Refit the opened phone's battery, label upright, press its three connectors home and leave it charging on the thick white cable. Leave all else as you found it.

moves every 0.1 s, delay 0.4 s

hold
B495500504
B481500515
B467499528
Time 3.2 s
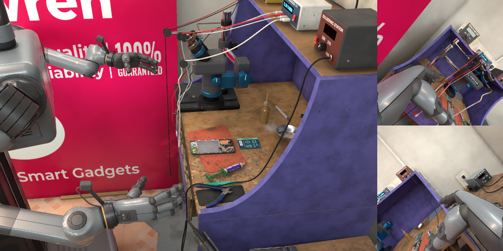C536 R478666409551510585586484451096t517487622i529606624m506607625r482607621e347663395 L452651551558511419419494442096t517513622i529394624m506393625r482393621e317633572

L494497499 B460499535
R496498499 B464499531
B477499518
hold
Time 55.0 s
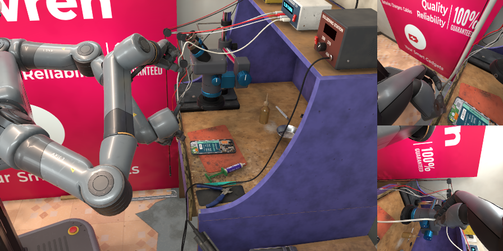C536 R488621489572564526479483596000t517541625i524554626m506545563r486543556e453637377 L487684482556574538577471443001t517467608i525444610m506456575r487460567e417621505

Lm500500497r500500497
Li499516490m500500497r500500497
Lm500500497r500500497
hold
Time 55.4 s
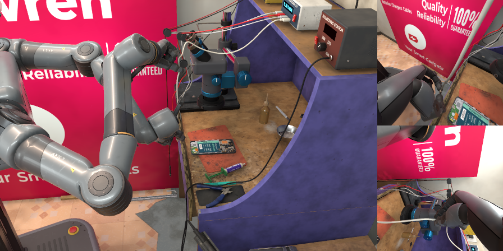C536 R488621489572564526479483596000t517541625i524554626m506545563r486543556e453637377 L487684482556574538577471443000t517466607i525444609m506456572r487460564e417621505

Lt502492496i499508495r500500499
Lt501500500i500501500m500500502r500500502
Lt500501500i500499500m500500502r500500502
Lt500502500i500498500
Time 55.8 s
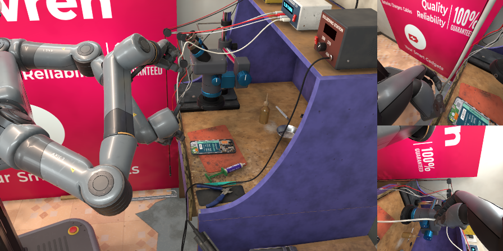C536 R488621489572564526479483596000t517541625i524554626m506545563r486543556e453637377 L487684482556574538577471443000t516466607i525444610m506456568r487460561e417621505

Lt500502500i500497500
Lt500503500i500497500
Lt501504500i501495499m500500502r500500502
Lt501502500m500500504r500500503
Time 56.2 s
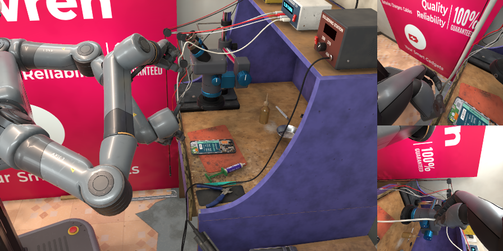C536 R488621489572564526479483596000t517541625i524554626m506545563r486543556e453637377 L487684482556574538577471443001t516467607i525443610m506456569r487460561e417621505

Lt501500500m500500504r500500504
Lm500500503
L501500500500499500500r500500502
L502499501500496500500m500500501
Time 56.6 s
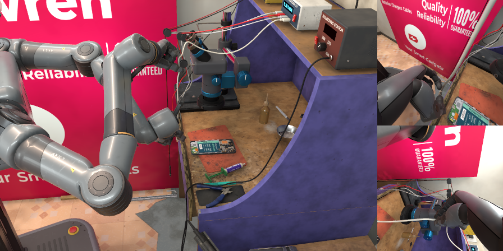C536 R488621489572564526479483596000t517541625i524554626m506545563r486543556e453637377 L487684482556574538577471443005t516470607i525440610m506456570r487460562e417621505

L502499501500495500500
hold
hold
hold
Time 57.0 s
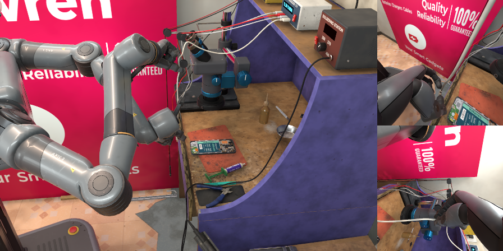C536 R488621489572564526479483596000t517541625i524554626m506545563r486543556e453637377 L487684482556574538577471444007t517470607i525437609m506456574r487460566e417621504

Lt500496500i499505500
L500500500
Li499505500
Lt500498500i499505500
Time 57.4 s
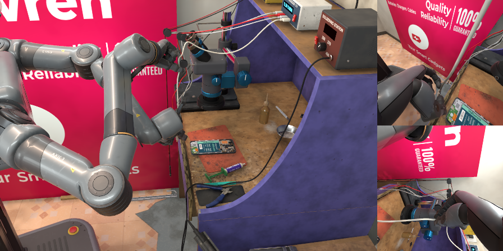C536 R488621489572564526479483596000t517541625i524554626m506545563r486543556e453637377 L488683482554574540580471447007t517470607i525437609m506456575r487460566e417622502

Lt500502500i500501500
Lt501496498i500505497m500500499r500500499
Lt502489494i499510493m500500497r500500497
Lt503484492i499513491
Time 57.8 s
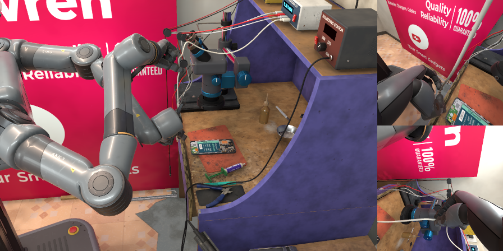C536 R488621489572564526479483596000t517541625i524554626m506545563r486543556e453637377 L488683482554574540580471447001t517466608i525443609m506456575r487460566e417622502

Lm500500497r500500497
Lt503485493i499515490m500500497r500500497
Lm500500497
Lm500500497r500500497
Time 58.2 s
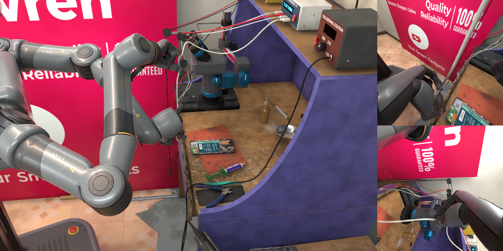C536 R488621489572564526479483596000t517541625i524554626m506545563r486543556e453637377 L488683482554574540580471447000t517465606i525444609m506456572r487460564e417622502

Lm500500497
Rt501513495i499487495m500500501r500499501 Lt505486494m500500497r500499497
Rt500501498i500498498m500499505r500498504
Rt499488499i501510500m500501507r500499505 Lm500500497r500499498
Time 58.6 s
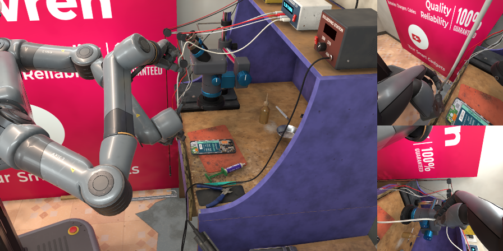C536 R488621489572564526479483596000t517541625i524554626m506545563r486543556e453637377 L488683482554574540580471447000t515464606i525444609m506456568r487460561e417622502

Rt500484499i502515500m500499509r500498507
Rt500483499i501515499m500499507r500499507
Rt500491499i501507499 Li499516489m500499499r500499499
Rt500497500i500502500
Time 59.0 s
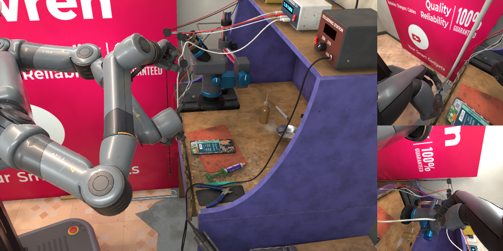C536 R488621489572564526479483596000t516539624i524555625m506544568r487541560e453637377 L488683482554574540580471447000t515464606i525444609m506456565r487459558e417622502

hold
R495499498t500499500i500501500
R486497495
R477495492
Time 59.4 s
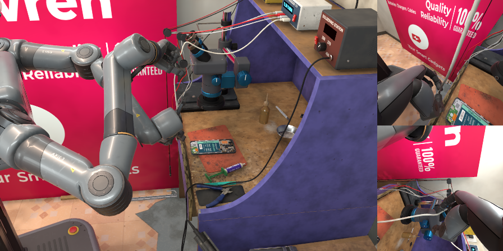C536 R488621489572564526479483596015t517524623i525568624m506543575r487540566e453637377 L488683482554574540580471447000t515464606i525444609m506455563r487458557e417622502

R471493489
R472494490
R480496493e498502498
R489498496e500506501
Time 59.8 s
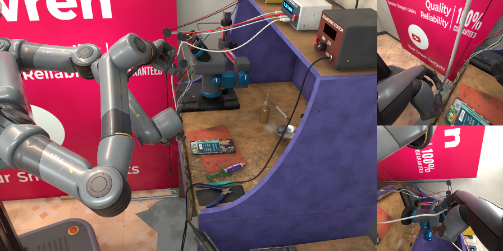C536 R484620488572564527479483596016t517523623i526569625m506543575r487541567e452637376 L488683482554574540580471447000t515464606i525444609m506455563r486457556e417622502

hold
hold
Lt506486494
hold
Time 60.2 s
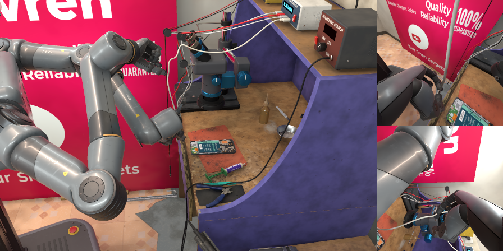C536 R474618484572564526479483596017t517523623i526569625m506543575r487541567e451637373 L488683482554574540580471447000t515464606i525444609m506455563r486457556e417622502

hold
hold
R500505508
R501510515t501505499i500496499m500500499r500500499
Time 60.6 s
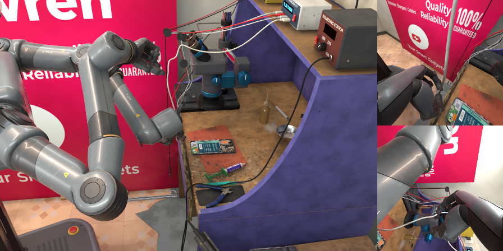C536 R474618484572564526479483596017t517523623i526569625m506543575r487541567e451637373 L488683482554574540580471447000t515464606i525444609m506455563r486457556e417622502

R506513518t500502500i500499500m500501500r500499500
R510513516
R513511511t500504500i500497500m500500499r500500499
R512507507t500499500i500501500m500500501r500501500
